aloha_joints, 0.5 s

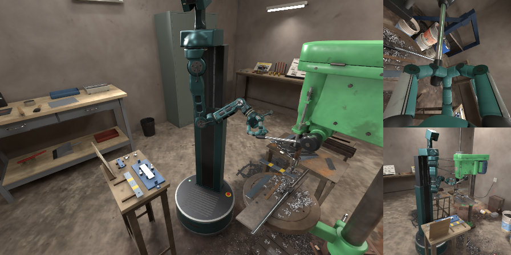R joints -113 -3 126 -43 -76 114, 151 386 1041, 88 42 -20, 47 -74 49, 0, tips 0 -8 137, 6 4 136, -7 4 137. Torso joints 717. Base. Camera 981 446 1503, -77 -43 -47, -47 88 -4
[-1.970, -0.050, 2.196, -0.745, -1.329, 1.996, 0.00, 0.000, -0.008, 0.137, 0.006, 0.004, 0.136, -0.007, 0.004, 0.137, 0.717, 0.000, 0.000, 0.000]

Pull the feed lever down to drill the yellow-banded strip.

[-1.911, -0.066, 1.964, -0.765, -1.113, 2.133, 0.11, 0.000, 0.011, 0.120, -0.017, -0.010, 0.110, 0.016, -0.009, 0.110, 0.717, 0.000, 0.000, 0.000]
